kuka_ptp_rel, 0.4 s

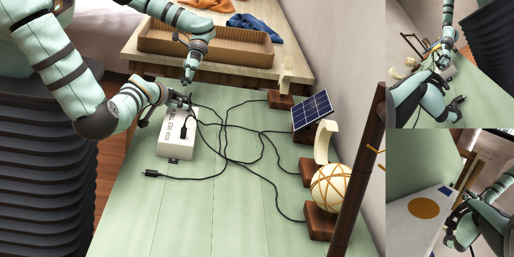R joints 42 11 -76 90 -21 -42 10, 420 163 55, 91 18 -38, -18 98 2, 6, tips 8 27 89, 15 53 93, 5 38 53. L joints 22 65 -29 86 140 -89 -48, 381 332 55, -24 -15 -96, -16 98 -12, 17, tips 13 -19 91, 14 -60 91, 5 -37 62. Torso joints 244. Camera 440 -1141 605, -1 90 -43, 99 6 12

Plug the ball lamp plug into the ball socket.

R: PTP_REL {A1 -2.68, A2 1.02, A3 -0.74, A4 6.13, A5 1.27, A6 -4.56, A7 -1.53}
R: GRIP(16.3)
R: SET_thumb({thumb_x 5.2, thumb_y -5.1, thumb_z 1.2})
R: SET_index({index_x -0.3, index_y 6.0, index_z -0.8})
R: SET_middle({middle_x 0.0, middle_y -0.5, middle_z 6.6})
L: PTP_REL {A1 11.64, A2 -5.57, A3 -7.41, A4 -8.41, A5 -2.61, A6 -9.02, A7 2.70}
L: GRIP(17.0)
